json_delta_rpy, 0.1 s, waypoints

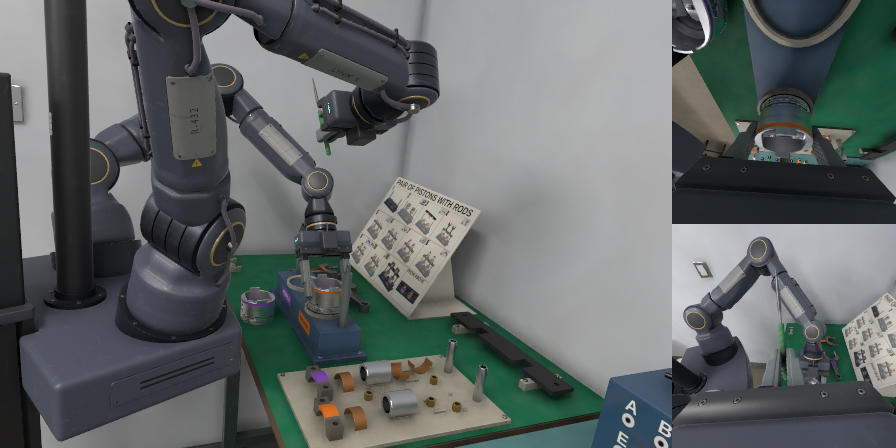R 303 -201 416, 23 87 -44, 97 -25 0, 7. L 398 -150 98, -22 -48 -85, 91 -42 0, 72. Base. Camera -284 -789 484, 71 66 -25, 70 -71 10

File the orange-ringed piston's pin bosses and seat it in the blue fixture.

{"right": {"position": {"x": 0.1, "y": -0.2, "z": -0.2}, "rotation": {"roll": -0.1, "pitch": -0.4, "yaw": 0.1}, "grip": 0.00}, "left": {"position": {"x": 0.7, "y": -0.2, "z": -6.7}, "grip": 0.57}, "base": {"forward": 0.0, "left": 0.4, "turn_left": 0.0}}
